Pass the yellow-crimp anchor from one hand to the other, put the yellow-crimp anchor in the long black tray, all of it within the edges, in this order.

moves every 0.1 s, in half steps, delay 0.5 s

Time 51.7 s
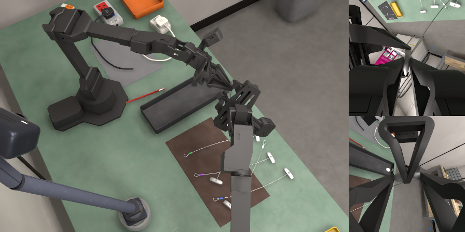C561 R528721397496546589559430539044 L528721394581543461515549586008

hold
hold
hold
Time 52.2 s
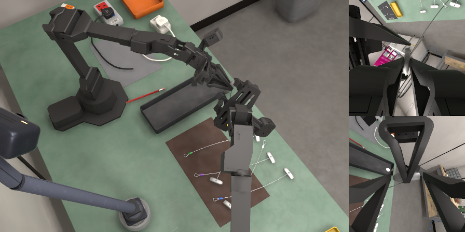C561 R528721397496546589559429539061 L528721394581543461515549586008

hold
R497444470509500500500
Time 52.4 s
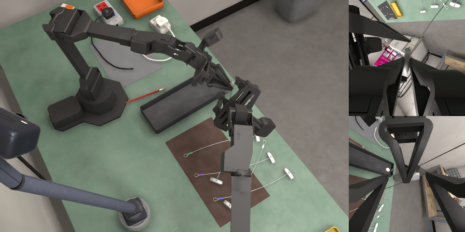C561 R528721397496546589559429539066 L528721394581543461515549586008

R500438450 L502478508
R503430421509500500500 L499474519496494497500
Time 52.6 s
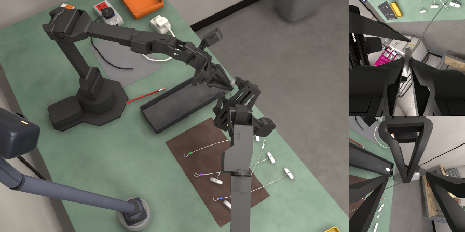C561 R528721397496546589559429539066 L528721394581543461515549586008

R508424396509502500500 L493470533497492499500
R513430375 L486468555497486504500
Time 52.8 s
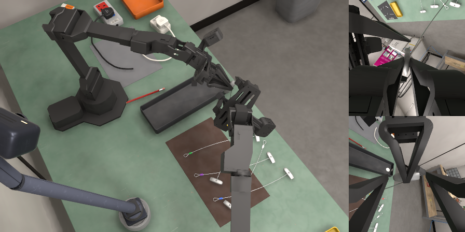C561 R528721397496546589559429539066 L528721394581543461515549586008

R513442364509504500500 L479462575498482505500
R510456361508506498500 L475462593501476511500
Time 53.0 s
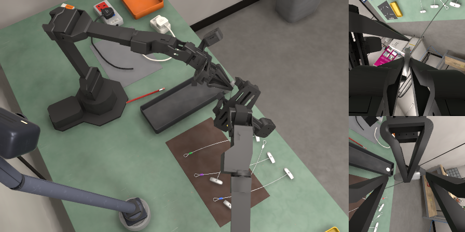C561 R528721396496546589559430539066 L529721394581543461515549586008

R509468368 L471466606501472515500
R504472389 L467470622501468520500
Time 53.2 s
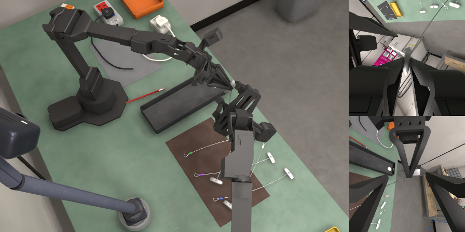C561 R528719390496546588559430540066 L529721395581544462514550586008

R504474414506504499500 L467466633500464521500
R505474445 L465470643499460523500
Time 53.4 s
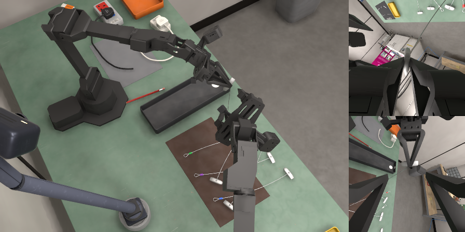C561 R529716381496546589560430539066 L528721398581547464509550586008

L465472643499458523500
R504474482 L469476632499460523500
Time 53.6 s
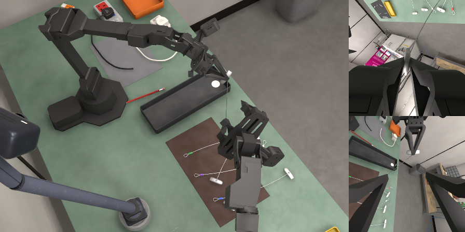C561 R530715371497546589560430538066 L526721405580551469501550587008

L473478614499464519500
L478480595498468517500
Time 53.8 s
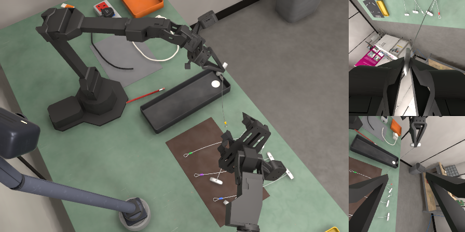C561 R530715363498546589560430538066 L523722414578558476490549587008

L485484578499474514500
L489486560498480510500
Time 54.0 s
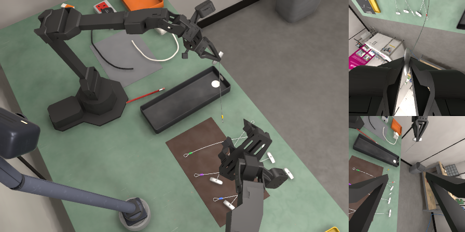C561 R530715359498546589560430538066 L521722425575564485476548585008

L492484545498484505500
L495482530
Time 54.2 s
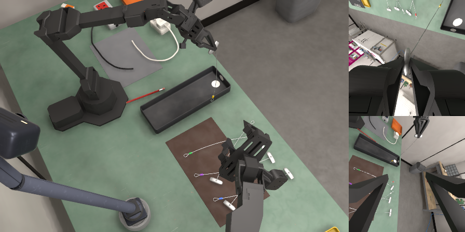C561 R530715359498546589560430538066 L518722435571570492463545581008

hold
hold
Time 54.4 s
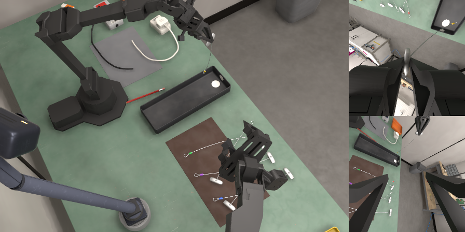C561 R530715359498546589560430538066 L516722442567574498454543578008

hold
hold
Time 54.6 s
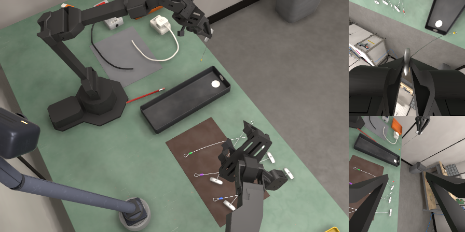C561 R530715359498546589560430538066 L515723447563577501448541575008

hold
hold
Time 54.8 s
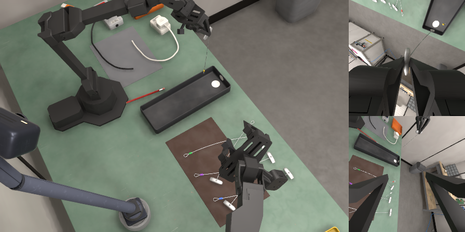C561 R530715359498546589560430538066 L514723449562578502446541573008

hold
hold
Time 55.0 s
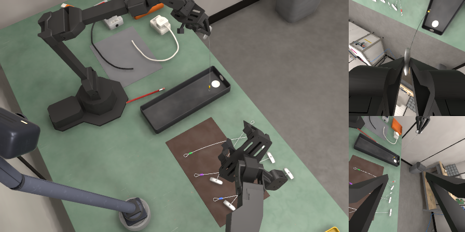C561 R530715359498546589560430538066 L514723449562579502446541573008

hold
hold
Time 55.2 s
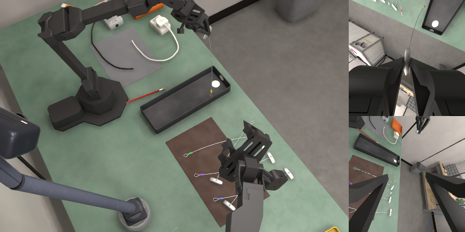C561 R530715359498546589560430538066 L514723449562579502446541573008

hold
hold
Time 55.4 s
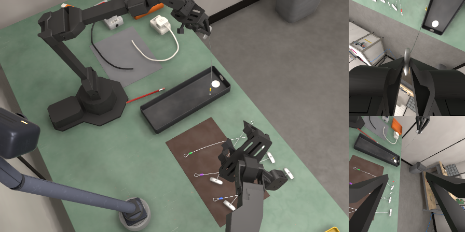C561 R530715359498546589560430538066 L514723449562579502446541573008

hold
hold
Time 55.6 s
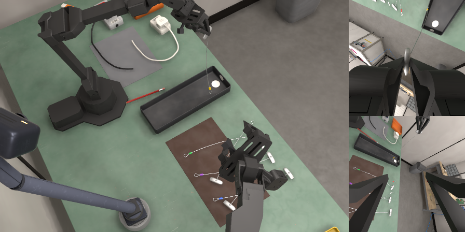C561 R530715359498546589560430538066 L514723449562579502446541573008

hold
hold
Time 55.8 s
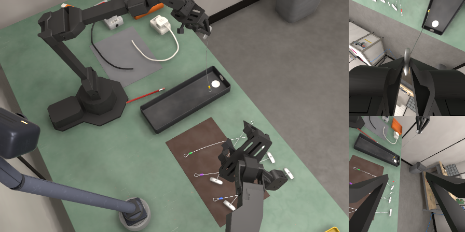C561 R530715359498546589560430538066 L514723449562578502446541573008

hold
hold
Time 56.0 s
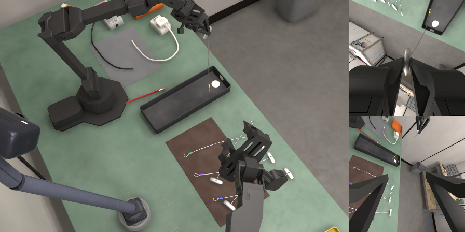C561 R530715359498546589560430538066 L514723449562578502446541573008

hold
hold
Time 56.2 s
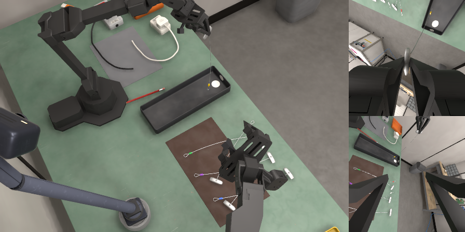C561 R530715359498546589560430538066 L514723449562578502446541573008

hold
hold
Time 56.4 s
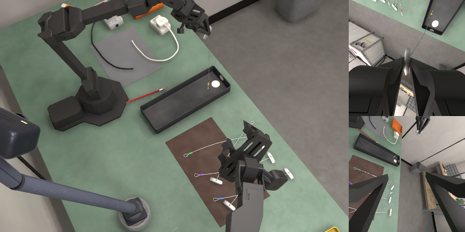C561 R530715359498546589560430538066 L514723449562578502446541573008

hold
hold
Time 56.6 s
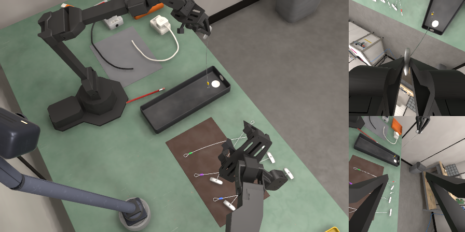C561 R530715359498546589560430538066 L514723449562578502446541573008

hold
hold
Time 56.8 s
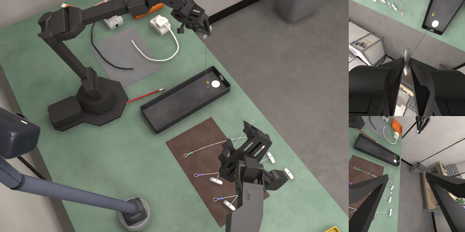C561 R530715359498546589560430538066 L514723449562578502446541573008

hold
hold
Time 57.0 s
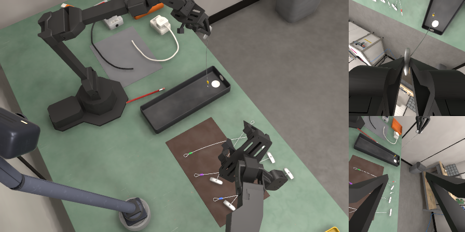C561 R530715359498546589560430538066 L514723449562578502446541573008

hold
L501502506499496498500
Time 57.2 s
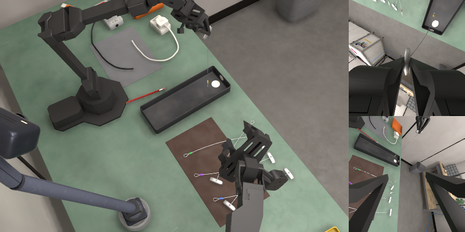C561 R530715359498546589560430538066 L514723449562578502446541573008

L498526510497494504500
L490558510497492511500
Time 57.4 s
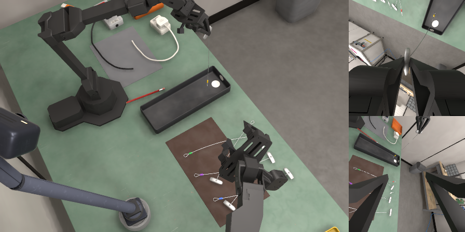C561 R530715359498546589560430538066 L514723449562578502446541573008

L478580505496492518500
L448572480496498522500
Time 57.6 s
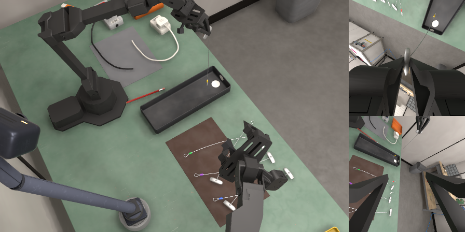C561 R530715359498546589560430538066 L514723449562578502446541573008

L417552451497506524500
L393532423498514526500
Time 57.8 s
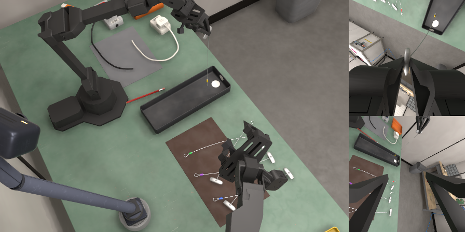C561 R530715359498546589560430538066 L514723449562578502445541573008

L381524409497520524500
L382536411498522526500
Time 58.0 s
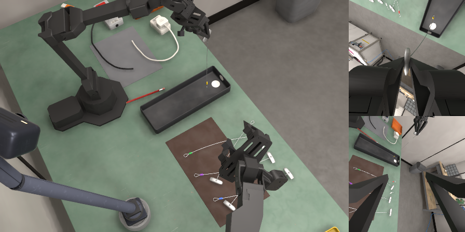C561 R530715359498546589560430538066 L513729450559581502442540572008

L384550419501522527500
L391568424503522528500
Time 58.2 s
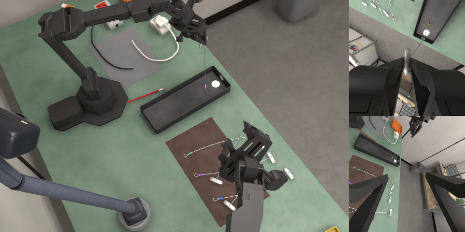C561 R530715359498546589560430538066 L510737449552585502438536570008

L401584428503524528500
L413600440505522527500
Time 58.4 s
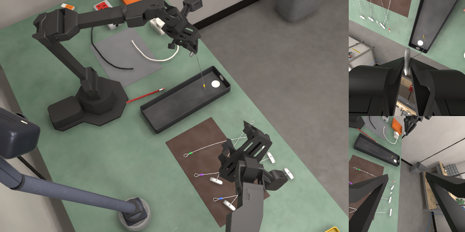C561 R530715359498546589561430538066 L502740443545589499438532572008

L428614450506518528500
L450626466508510528500
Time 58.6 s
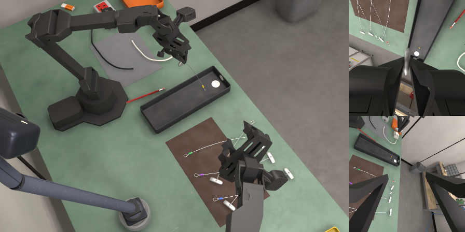C561 R530715359498546589561430538066 L492743436538593496441527576008

L469638480508504528500
L485644492509498525500
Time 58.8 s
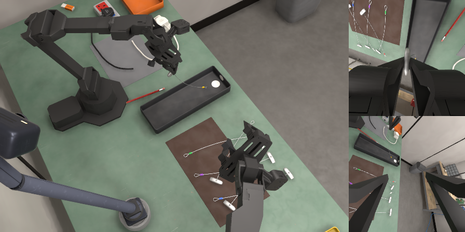C561 R530715359498546589561430538066 L484749429529595495443522579008

L496644500508496519500
L500634500505496513500
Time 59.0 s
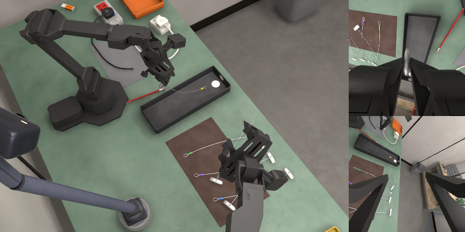C561 R530715359498546589561430538066 L477758425521598494446516583008

L500620500
L499594498502498504500
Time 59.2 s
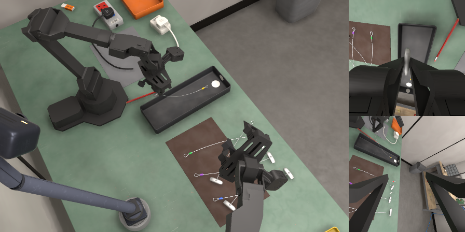C561 R530715359498546589561430538066 L473768422512599496448510585008

L499570498
L502542499
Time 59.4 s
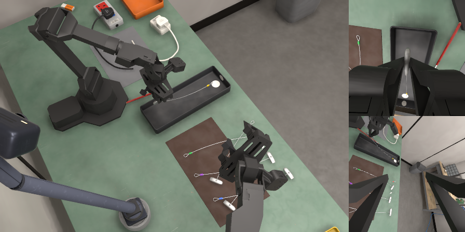C561 R530715359498546589561430538066 L472780421505600498446504584008

hold
hold
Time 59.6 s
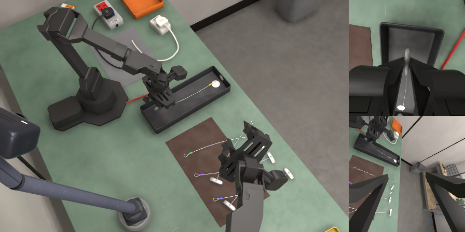C561 R530715359498546589561430538066 L472791422501600500446501584008

hold
L501500497
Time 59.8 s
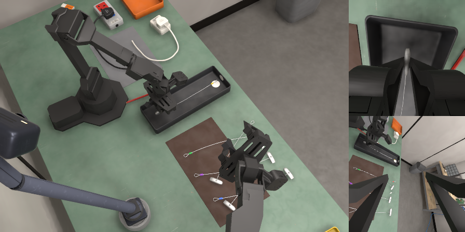C561 R530715359498546589561430538066 L472799422500600500445500584008

hold
hold
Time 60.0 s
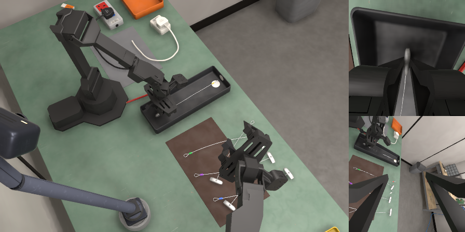C561 R530715359498546589561430538066 L472802422500600500445500583008

L501496497
L501492497499500498513
